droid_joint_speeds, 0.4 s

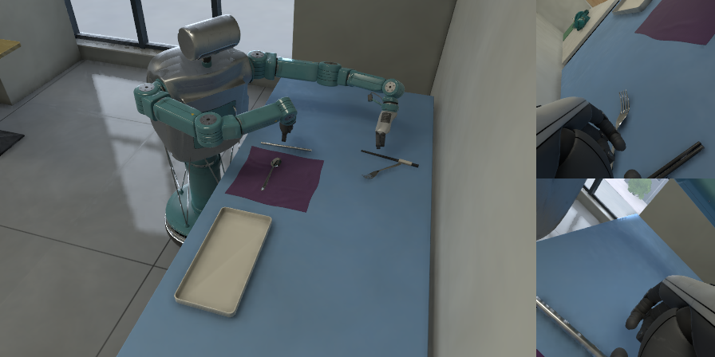R joints 104 -12 -86 71 115 -69 -52, 396 193 53, 0 0 -100, -64 77 0, 15, tips 17 26 106, 17 68 108, 6 43 74. L joints 99 51 -68 40 108 -80 -71, 654 458 53, 5 4 -100, -57 82 0, 15, tips 17 -26 106, 17 -68 108, 6 -44 74. Torso joints 148. Base. Camera 1503 -693 1060, -61 44 -66, 58 81 0

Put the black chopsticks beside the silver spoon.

[-0.17, -0.01, -0.09, -0.02, -0.12, 0.09, -0.07, 0.85, 0.000, 0.000, 0.000, 0.000, 0.000, 0.000, 0.000, 0.000, 0.000, -0.18, -0.03, 0.06, -0.09, 0.03, 0.08, -0.18, 0.84, 0.000, 0.000, 0.000, 0.000, 0.000, 0.000, 0.000, 0.000, 0.000, 0.000, 0.000, 0.000, 0.000]
